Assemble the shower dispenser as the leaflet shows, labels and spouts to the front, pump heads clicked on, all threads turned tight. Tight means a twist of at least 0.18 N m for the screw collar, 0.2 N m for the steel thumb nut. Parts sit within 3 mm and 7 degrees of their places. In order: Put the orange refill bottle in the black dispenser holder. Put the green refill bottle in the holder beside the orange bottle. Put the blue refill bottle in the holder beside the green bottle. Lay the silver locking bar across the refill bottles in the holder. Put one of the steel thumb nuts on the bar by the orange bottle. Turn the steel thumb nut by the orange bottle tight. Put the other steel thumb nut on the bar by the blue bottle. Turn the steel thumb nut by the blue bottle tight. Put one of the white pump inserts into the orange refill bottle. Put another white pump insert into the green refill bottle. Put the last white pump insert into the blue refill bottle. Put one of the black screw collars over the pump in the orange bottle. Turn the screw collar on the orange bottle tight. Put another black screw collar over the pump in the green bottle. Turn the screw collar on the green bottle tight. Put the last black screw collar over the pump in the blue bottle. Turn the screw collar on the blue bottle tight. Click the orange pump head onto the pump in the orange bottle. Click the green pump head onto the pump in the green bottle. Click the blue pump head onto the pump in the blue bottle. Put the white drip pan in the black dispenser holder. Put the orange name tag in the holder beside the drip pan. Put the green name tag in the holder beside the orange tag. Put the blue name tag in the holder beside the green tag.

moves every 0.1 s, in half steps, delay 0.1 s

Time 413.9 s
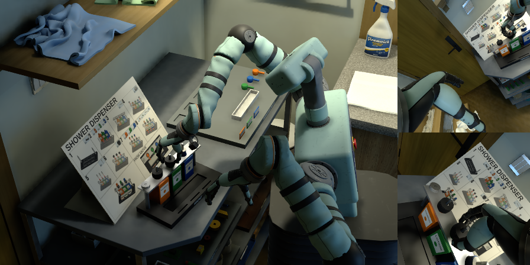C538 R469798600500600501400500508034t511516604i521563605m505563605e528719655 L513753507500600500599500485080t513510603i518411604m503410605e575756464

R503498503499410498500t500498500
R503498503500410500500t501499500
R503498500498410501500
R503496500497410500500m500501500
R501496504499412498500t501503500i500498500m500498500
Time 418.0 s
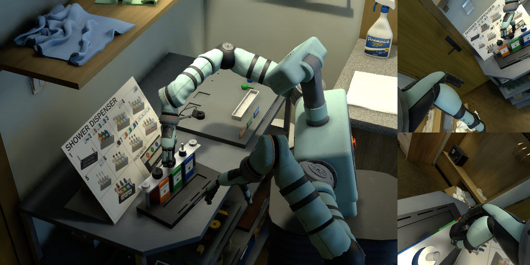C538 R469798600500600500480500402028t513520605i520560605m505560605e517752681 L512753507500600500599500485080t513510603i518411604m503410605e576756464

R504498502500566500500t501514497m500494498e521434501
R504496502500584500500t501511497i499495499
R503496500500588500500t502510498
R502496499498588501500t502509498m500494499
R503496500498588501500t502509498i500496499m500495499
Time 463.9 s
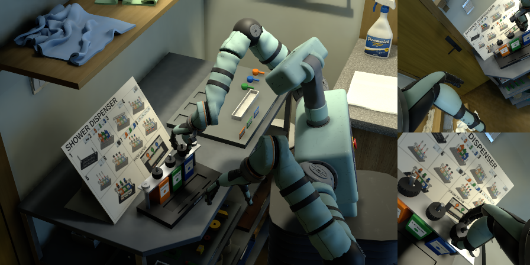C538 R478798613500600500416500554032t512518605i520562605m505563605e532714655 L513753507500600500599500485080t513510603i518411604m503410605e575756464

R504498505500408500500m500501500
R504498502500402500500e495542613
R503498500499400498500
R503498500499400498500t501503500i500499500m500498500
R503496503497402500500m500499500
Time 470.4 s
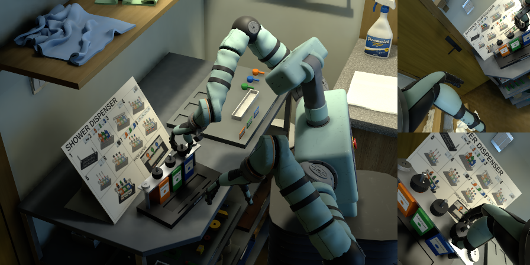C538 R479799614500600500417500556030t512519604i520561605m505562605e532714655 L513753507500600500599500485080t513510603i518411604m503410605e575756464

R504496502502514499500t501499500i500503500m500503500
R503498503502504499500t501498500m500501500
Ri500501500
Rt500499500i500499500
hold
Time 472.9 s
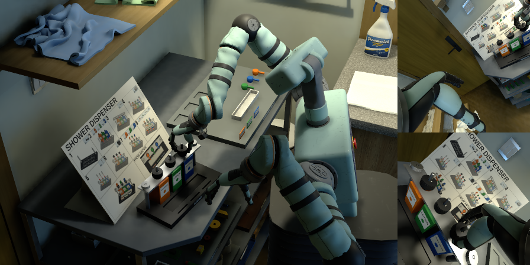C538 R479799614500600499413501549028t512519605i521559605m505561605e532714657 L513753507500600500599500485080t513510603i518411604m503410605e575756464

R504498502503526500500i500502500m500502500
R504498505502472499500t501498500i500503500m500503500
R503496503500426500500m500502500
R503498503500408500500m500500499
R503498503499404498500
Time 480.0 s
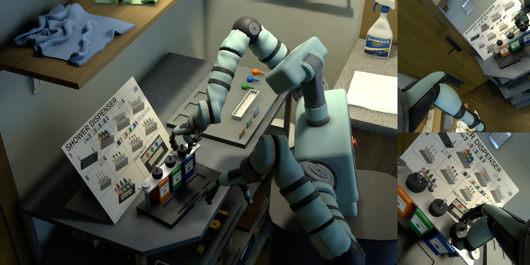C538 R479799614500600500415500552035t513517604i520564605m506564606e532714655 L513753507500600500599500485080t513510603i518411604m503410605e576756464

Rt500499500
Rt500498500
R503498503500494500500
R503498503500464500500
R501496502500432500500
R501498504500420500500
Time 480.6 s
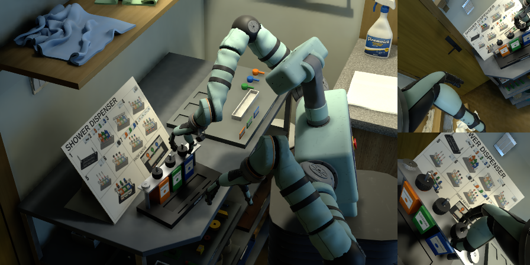C538 R479799614500600501406500535036t513515604i520564605m506564606e532715659 L513753507500600500599500485080t513510603i518411604m503410605e576756464

R502498506499416498500
R503498503499416498500
R501498502498422501500
R501496502498452501500
R501496502498482501500
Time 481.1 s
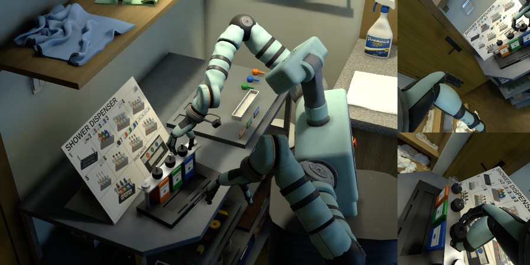C538 R479799614500600501408500461037t513515604i520564605m506564606e531727685 L513753507500600500599500485080t513510603i518411604m503410605e576756464

hold
Rt500503500i500497500m500497500
Rt500505500i500495500m500494500
Ri500495500
Rt500504500i500495500m500494500
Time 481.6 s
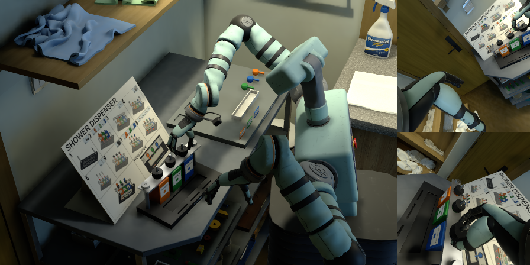C538 R479799614500600501409500459029t513518604i520560606m506560606e531728686 L513753507500600500599500485080t513510603i518411604m503410605e576756464

Rt500505499i500497499m500497499
Rt501519495i499491498m499492497
Rt503532488i498485495m499486493
Rt504535486i498483495m499484493
R504498502500504500500t504534486i498481494m500483493e501494492
R504496502500520500500
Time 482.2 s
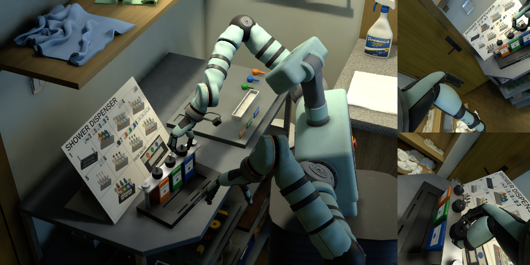C538 R479799614500600500408500460025t513521604i520559605m505557605e531727685 L513753507500600500599500485080t513510603i518411604m503410605e576756464

R503496500500538500500t504532486i497482494m499484493
R503498500500546500500t504530488i497485495m498485494
R503498500500548500500t507527490i497487496m499487495
R503496503500550500500t509524492i498489497
R503496503500550500500t511523493m500487496
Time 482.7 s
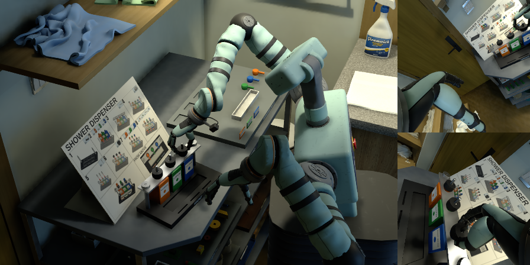C538 R479799614500600500400500496024t506521604i520557605m506559605e531720674 L513753507500600500599500485080t513510603i518411604m503410605e575756464

R503498503501548502500t512522494i498490498m499487496
R503496503501546502500t514521494i498491498
R503496503500530500500t516520494i498492498m498488495
Rt516518495m498490496
Rt516517496i497492498
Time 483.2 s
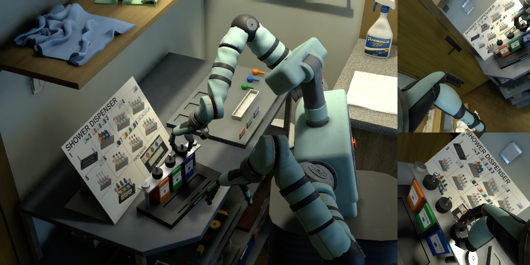C538 R479799614500600500405500531025t507520604i522557605m506558606e532716664 L513753507500600500599500485080t513510603i518411604m503410605e575756464

Rm499490497
R503498503500504500500
R503498503500520500500t512518495
R503498503500532500500t512520494i497491497m500490496
R501498502500524500500t513521493i497490497m499489496
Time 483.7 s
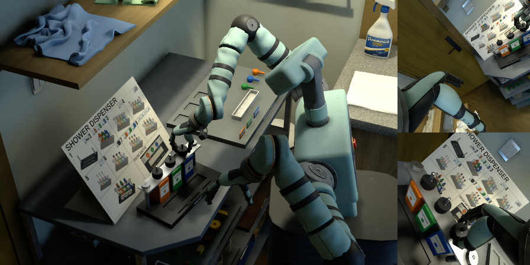C538 R479799614500600500408500539026t511520604i521558605m505558606e532715660 L513753507500600500599500485080t513510603i518411604m503410605e575756464

R503496500500510500500t512523493
Rt512524492i498488497m499489496
Rt512525491i497487496
R502498499500504500500t511524492
R502498499500520500500
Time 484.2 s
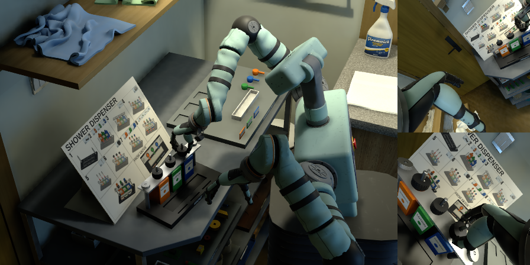C538 R479799614500600500411500545025t512520604i520558605m504557605e532715658 L513752507500600500599500485080t513510603i518411604m503410605e575756464

R501496502500532500500
R502496499501524502500t512523492i498487496m500491496
hold
R501496502500504500500t514521493i498488497m500492497
hold
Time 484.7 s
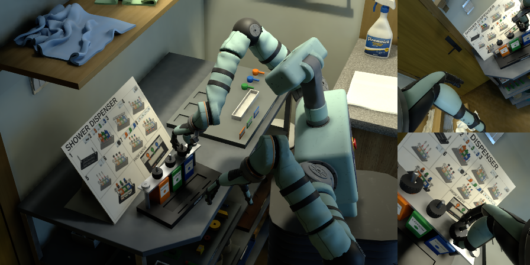C538 R479799614500600501419500558024t509520604i521558605m504556605e532714653 L513753507500600500599500485080t513510603i518411604m503410605e575756464

Rt511516496i498491498m500494498
Rt504505499i499497499m500498499
Rt500499500i500501500m500501500
Rt500499500m500501500
Rt501499500i500502500m500502500
R503498500t502498500i500502500m500502500
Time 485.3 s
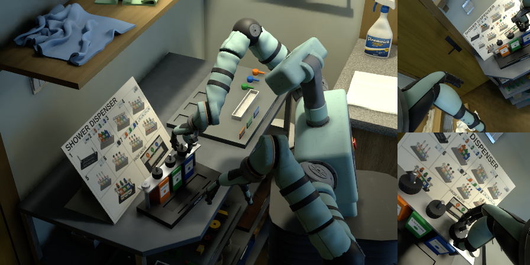C538 R479799614500600501419500559028t508518604i521560606m504558605e532714653 L513753507500600500599500485080t513510603i518411604m503410605e575756464

Rt502494500i500506500m500506500
Rt504494500i499505500m501506500
Rt503497500i499503500
hold
hold
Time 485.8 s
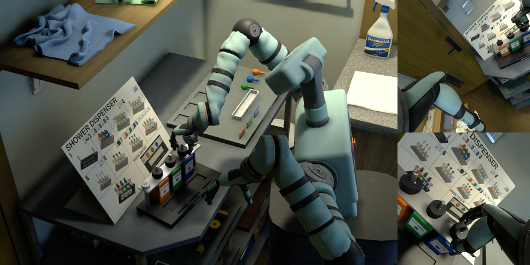C538 R479799614500600501419500559039t512513604i520565606m505565605e532714653 L513753507500600500599500485080t513510603i518411604m503410605e575756464

hold
R501478502
R503458503
R508448509500498500500
R511446517500496500500t501503500i500497500m500498500e513490541
R519464539500492500500t501504500i500498500e512498562
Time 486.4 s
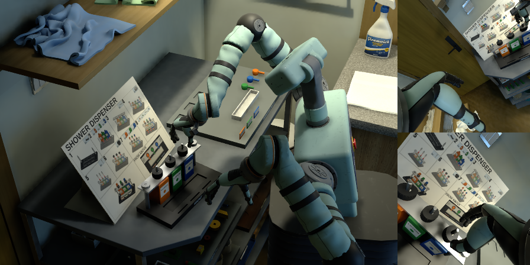C538 R480789616500600501418500558038t512513604i520565606m505565605e536711658 L513753507500600500599500485080t513510603i518411604m503410605e575756464

R528488562500486500500t501511499i499494499m500495499
R539504582500480500500t500502500i500498500m500499500
R545510592500478500500t500498500i500501500e532524621
R549514597499478498500t500496501i500502501e537544633
R549514600502476499500i500501500e554550629
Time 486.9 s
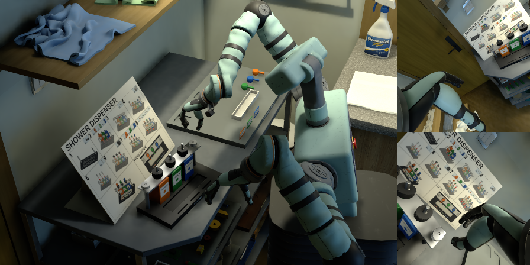C538 R489790638500600500409500542033t513517604i520563606m505562605e545715688 L513753507500600500599500485080t513510603i518411604m503410605e576756464

R549514600502476499500
R550516599500476500500
R550516599500476500500
R549514600502478499500
R549514600502478499500
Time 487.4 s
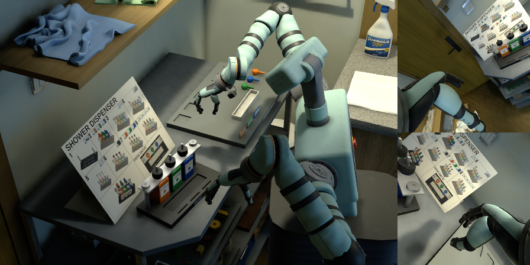C538 R502795665499600500402499519034t513516605i520562605m505562605e572736719 L513752507500600500599500485080t513510603i518411604m503410605e576756464

R547514598500476497500
R547514598502476499500
R547514598502478499500e616596506
R549512597502478499500e605594492
R549514597502476499500e587574480
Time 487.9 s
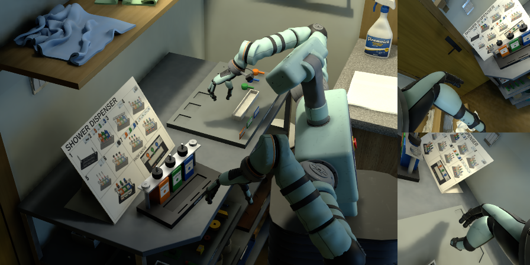C538 R515799692499600499400499497034t513516605i520562605m505562605e606764724 L513752508500600500599500485080t513510603i518411604m503410605e576756464

R547514598502476499500e575544475
R547514598502476499500e555516475
R547514598502476499500e545494479
R547512598502476499500e527482486
R547512598502476499500
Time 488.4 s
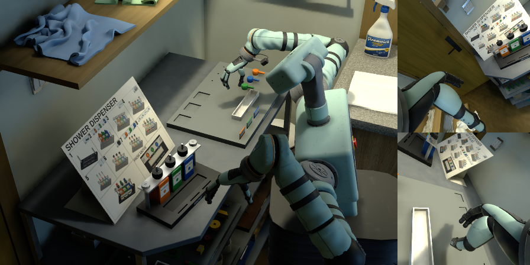C538 R528804720500600499403499474034t513516605i520562605m505562605e621769718 L513752508500600500599500485080t513510603i518411604m503410605e576756464

R546512600502476499500
R546514600502476499500e491508505
R547514598502476499500e482506510
R546512597502476499500e471498516
R546510597502476499500e460492520
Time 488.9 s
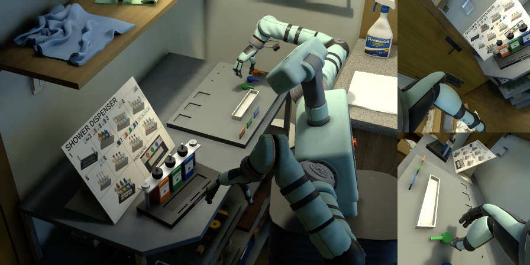C538 R540809747499600499412499453034t513516605i520562605m505562605e619770719 L513752508500600500599500485080t513510603i518411604m503410605e576756464

R546512594502482499500e454494520
R543514589503488497500e447492523
R531508573e451488519
R525504552503498497500
R516514529
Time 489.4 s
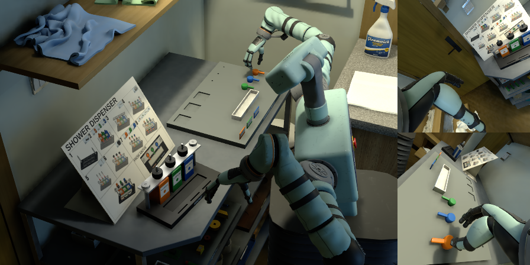C538 R551813769500600498417499444034t513516605i520562605m505562605e607768724 L513752508500600500599500485080t513510603i518411604m503410605e575756464

R505520509
R501514502
hold
hold
hold
hold
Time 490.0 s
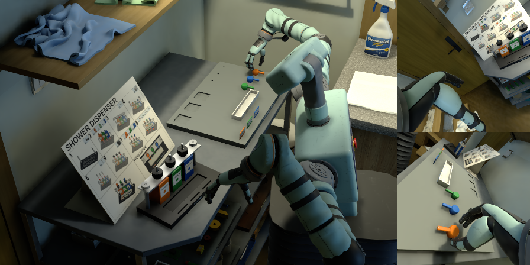C538 R551816771500600499417500444034t513516605i520562605m505562605e605768724 L513752508500600500599500485080t513510603i518411604m503410605e575756464

hold
R500496497
R501496494
R501496494
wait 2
R501508494501498502500
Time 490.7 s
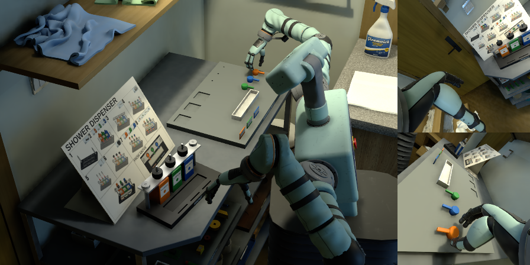C538 R551816770500600499417500444034t513516605i520562605m505562605e606768724 L513752508500600500599500485080t513510603i518411604m503410605e575756464

R501520492t500504500i500497500m500497500
R502522493t500509500i500492500m500492500
R502520496t500512500i500488500m500488500
R500512497t500509498i500496499m500496499
Rt502521492i499493497m500494496
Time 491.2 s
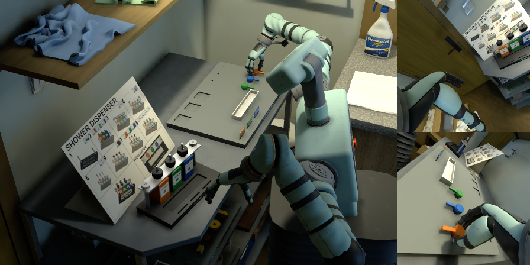C538 R551822769500600500418500443021t513521605i520555606m505555606e606771724 L513752508500600500599500485080t513510603i518411604m503410605e575756464

Rt504533485i498488495m500489494
Rt504534484i498487495m499487494
R500494497t504534484i498485495m499485494
R498480494
R495464488
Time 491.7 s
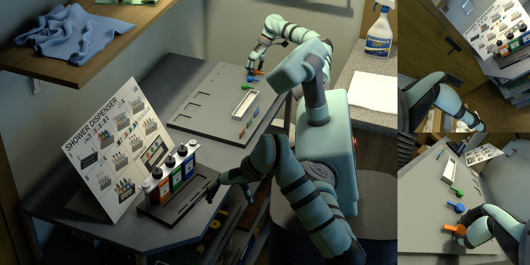C538 R551821769500600500418500443018t513524604i520555605m504556604e607770724 L513752508500600500599500485080t513510603i518411604m503410605e575756464

R486458470
R479464453
R468468430500502500500
R459472412498504501500e537508485
R454476403e528510487
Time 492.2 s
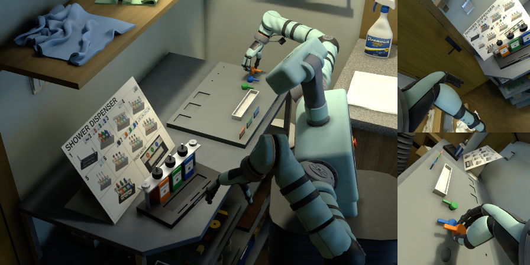C538 R544813756500600501417501444018t513525604i521555605m504556605e615770721 L513752508500600500599500485080t513510603i518411604m503410605e576756464

R451476403498502501500e515504493
R451478403e509502495
R451476403498502501500e500494500
R453478402498504501500e493488504
R454478403e489486506
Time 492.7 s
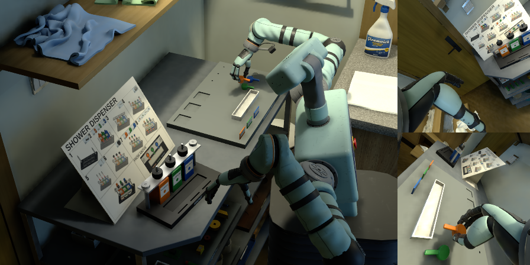C538 R531807730500600501416501446018t513525604i521555605m504556605e617769720 L513752508500600500599500485080t513510603i518411604m503410605e575756464

R454476403497502503500t503532485i497484494m500484493e475482510
R451476403e467476514
R451478403498502501500e460468515
R451478403498504501500e450464515
R453478402e439460514
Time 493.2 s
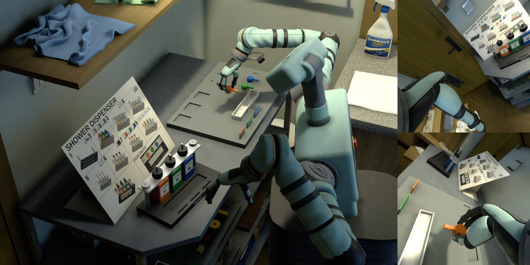C538 R518802704500600501414501449018t513525604i521555605m503556605e607761724 L513752508500600500599500485080t513510603i518411604m503410605e575756464

R453476402498502501500e432452512
R454478403498504501500e420450506
R451478403
R451476403498502501500
R451476403498502501500
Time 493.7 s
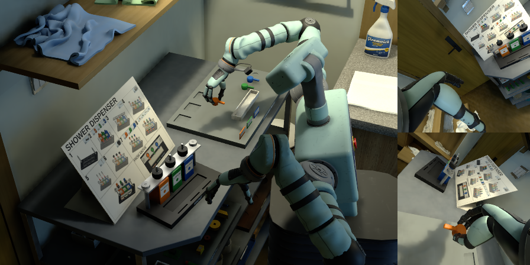C538 R505796677500600501413501451018t513525604i521555605m503556605e585747724 L513752508500600500599500485080t513510603i518411604m503410605e575756464

R451478403498504501500
R452478404e403440461
R452476404
R452476404500504503500
R451476403
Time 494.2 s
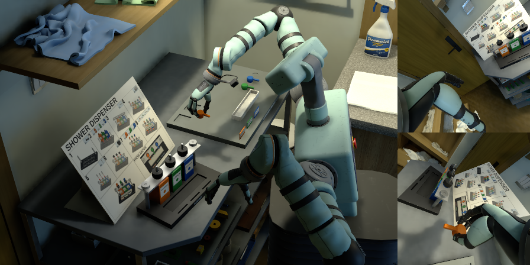C538 R491791650501600501412501453018t513525604i521555605m503556605e559731712 L513752507500600500599500485080t513510603i518411604m503410605e575756464

R451476403498504501500
R452478404e425462419
R452476404
R451476406498504504500
R451478406
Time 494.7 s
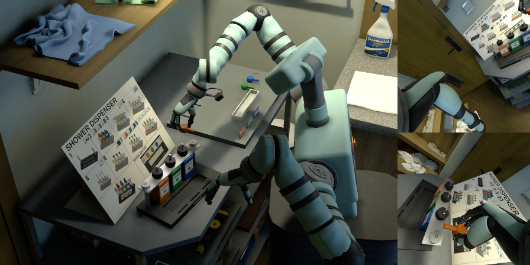C538 R478786623501600500410501455018t513525604i521555605m503556605e539722690 L513753507500600500599500485080t513510603i518411604m503410605e575756464

R451480403498504501500
R450484404
R452484407e455504405
R456486415
R466488430
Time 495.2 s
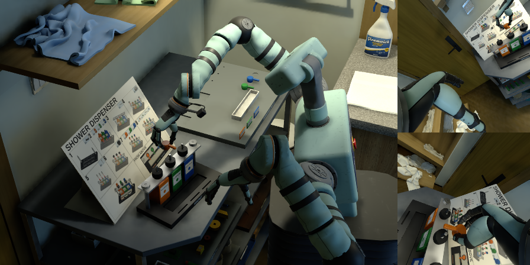C538 R466782599502600500409502458018t513525604i521555605m503556605e528722670 L513753507500600500599500485080t513510603i518411604m503410605e575756464

R475494451t502531485i497483493m501483492
R485506476
R495518494
R500514500
hold
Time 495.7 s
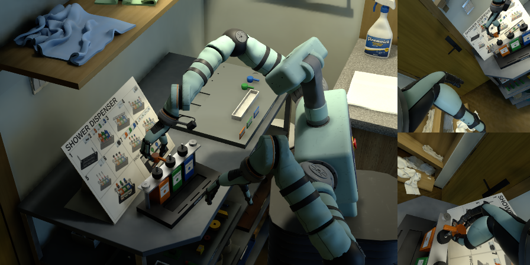C538 R460784587501600500409501458018t512525604i521554605m504556605e523726658 L513753507500600500599500485080t513510603i518411604m503410605e576756464

R503498500500500503500
hold
R503496503
hold
hold
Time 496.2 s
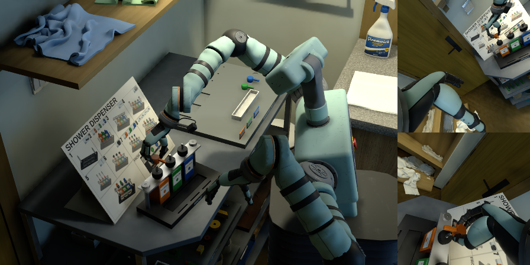C538 R460785587500600500409500458018t512525604i521554605m504556605e523726658 L513753507500600500599500485080t513510603i518411604m503410605e576756464

hold
R503496503
R504496505
R504498505
Rt504532485
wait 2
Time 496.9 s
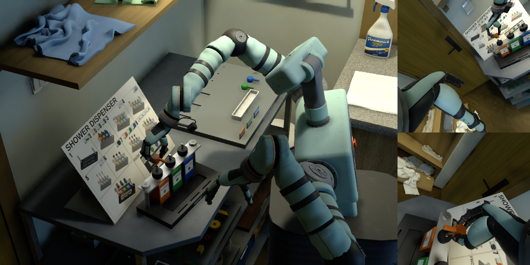C538 R460785588500600500409500458018t512525604i521554605m504556605e523726658 L513753507500600500599500485080t513510603i518411604m503410605e576756464

R504504499500502497500
R505512496499502496500
R503512495499500496500
R503508497
R503508500
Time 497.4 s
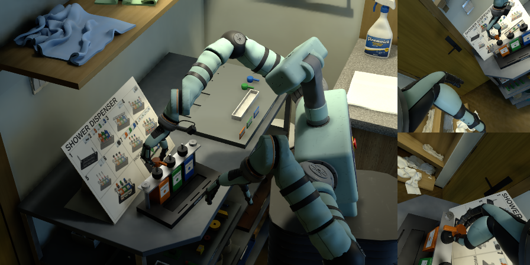C538 R460788587503600500409502458018t512525604i521554605m504556605e522727657 L513753507500600500599500485080t513510603i518411604m503410605e576756464

R504508502
R503504503
Rt505532484
hold
hold
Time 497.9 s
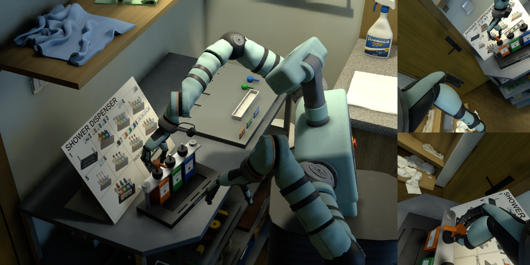C538 R460789587503600500409502458018t513525604i521554605m504556605e521728657 L513753507500600500599500485080t513510603i518411604m503410605e576756464

R504508502
R504518502
R504518502
R503522503
R503522503
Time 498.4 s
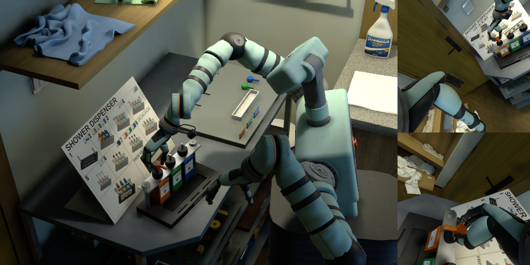C538 R460791587502600499409501458017t513525604i521554604m504556604e521728657 L513752507500600500599500485080t513510603i518411604m503410605e576756464

Ri497486495m500485494
hold
hold
R503508503
R503498503
R503494503
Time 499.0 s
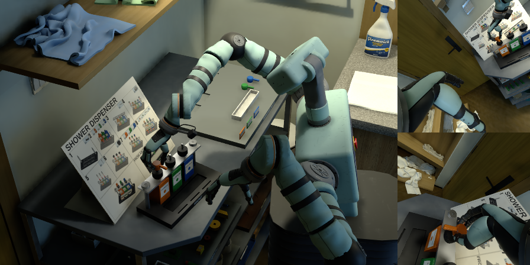C538 R460790587502600499409502458018t513525604i520555604m504556604e521729657 L513753507500600500599500485080t513510603i518411604m503410605e575756464

R503492503
R504490502
R506488501
R504488502
R503492503
